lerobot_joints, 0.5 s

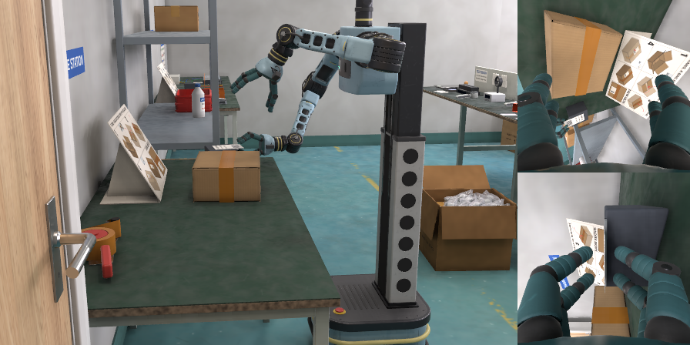R joints 21 50 -83 93 -83 -61 -43, 483 -201 826, 98 19 1, 1 0 -100, 24, tips 19 -20 131, 19 20 131, -19 20 131, -19 -20 131. L joints 84 88 -74 128 84 -68 -128, 471 293 1085, 52 -18 -84, 85 21 48, 112, tips 18 66 131, 19 -66 131, -19 -66 131, -19 66 131. Torso joints 731. Base. Camera 602 2203 1328, -8 -97 -25, -100 8 -1
{"right_j1.pos": 21.4, "right_j2.pos": 50.0, "right_j3.pos": -83.5, "right_j4.pos": 92.8, "right_j5.pos": -82.9, "right_j6.pos": -60.9, "right_j7.pos": -43.1, "right_grip.pos": 21, "right_thumb_x.pos": 18.7, "right_thumb_y.pos": -19.9, "right_thumb_z.pos": 131.3, "right_index_x.pos": 18.6, "right_index_y.pos": 19.9, "right_index_z.pos": 130.7, "right_middle_x.pos": -18.6, "right_middle_y.pos": 19.7, "right_middle_z.pos": 130.6, "right_ring_x.pos": -18.6, "right_ring_y.pos": -20.0, "right_ring_z.pos": 130.6, "left_j1.pos": 84.2, "left_j2.pos": 87.5, "left_j3.pos": -73.7, "left_j4.pos": 128.0, "left_j5.pos": 83.7, "left_j6.pos": -67.6, "left_j7.pos": -128.4, "left_grip.pos": 100, "left_thumb_x.pos": 18.1, "left_thumb_y.pos": 66.2, "left_thumb_z.pos": 131.3, "left_index_x.pos": 18.6, "left_index_y.pos": -66.4, "left_index_z.pos": 131.1, "left_middle_x.pos": -18.6, "left_middle_y.pos": -65.8, "left_middle_z.pos": 130.9, "left_ring_x.pos": -18.6, "left_ring_y.pos": 65.9, "left_ring_z.pos": 131.2, "t1.pos": 730.6, "forward.pos": 0.0, "left.pos": 0.0, "turn_left.pos": 0.0}

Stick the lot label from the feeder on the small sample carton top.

{"right_j1.pos": 22.0, "right_j2.pos": 49.6, "right_j3.pos": -83.1, "right_j4.pos": 92.3, "right_j5.pos": -82.4, "right_j6.pos": -60.0, "right_j7.pos": -43.2, "right_grip.pos": 20, "right_thumb_x.pos": 18.7, "right_thumb_y.pos": -16.8, "right_thumb_z.pos": 131.3, "right_index_x.pos": 18.6, "right_index_y.pos": 18.1, "right_index_z.pos": 131.3, "right_middle_x.pos": -18.6, "right_middle_y.pos": 17.9, "right_middle_z.pos": 131.2, "right_ring_x.pos": -18.6, "right_ring_y.pos": -18.2, "right_ring_z.pos": 131.1, "left_j1.pos": 84.2, "left_j2.pos": 87.5, "left_j3.pos": -73.7, "left_j4.pos": 128.1, "left_j5.pos": 83.8, "left_j6.pos": -67.6, "left_j7.pos": -128.4, "left_grip.pos": 100, "left_thumb_x.pos": 18.1, "left_thumb_y.pos": 65.6, "left_thumb_z.pos": 131.1, "left_index_x.pos": 18.6, "left_index_y.pos": -67.1, "left_index_z.pos": 130.6, "left_middle_x.pos": -18.6, "left_middle_y.pos": -65.9, "left_middle_z.pos": 130.9, "left_ring_x.pos": -18.6, "left_ring_y.pos": 65.9, "left_ring_z.pos": 131.2, "t1.pos": 730.6, "forward.pos": -0.1, "left.pos": -0.1, "turn_left.pos": 0.0}
